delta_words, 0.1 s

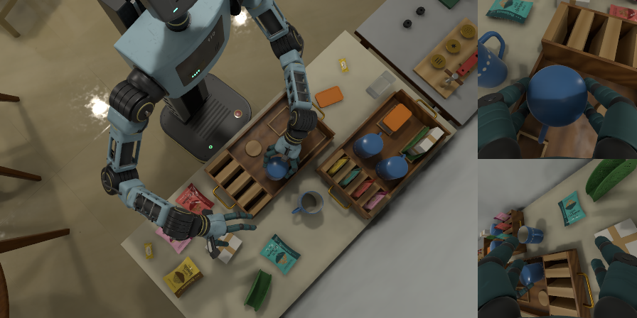R -18 1022 -67, 67 73 -14, -69 56 -46, 103, tips 19 -60 131, 19 59 131, -19 59 131, -19 -59 131. L 126 1155 147, -29 77 -57, -90 -1 44, 67, tips 19 42 131, 19 -42 131, -19 -43 131, -19 41 131. Base. Camera 2021, -1 99 15, 100 1 0

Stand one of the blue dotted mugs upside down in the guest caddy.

R left 44 down 21 near 6 ccw 5 tipleft 9 open 3t500499500i500502500m500502500r500498500 L away 1 open 6t500504500i500496500m500496500r500504500
